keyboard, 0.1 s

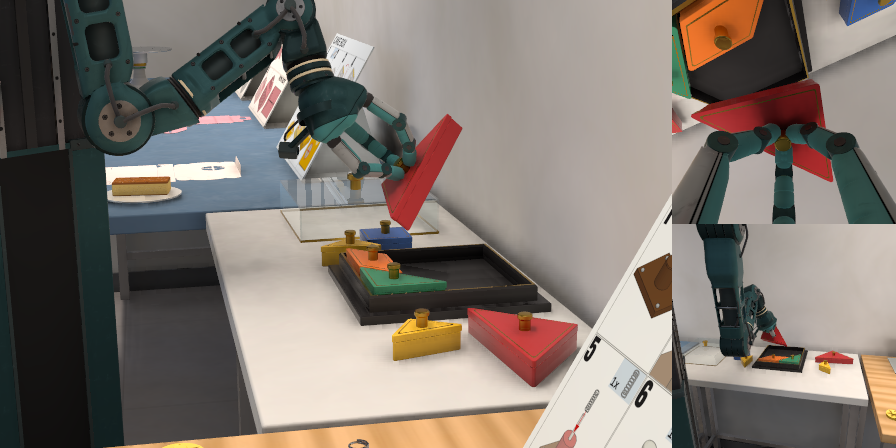R 78 271 1475, 74 67 11, 44 -60 67, 9, tips 0 -13 152, 10 6 152, -12 7 152. Base. Camera 439, 0 23 97, 100 2 0

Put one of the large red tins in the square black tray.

> d8 s2 k5 q4 j2 x9
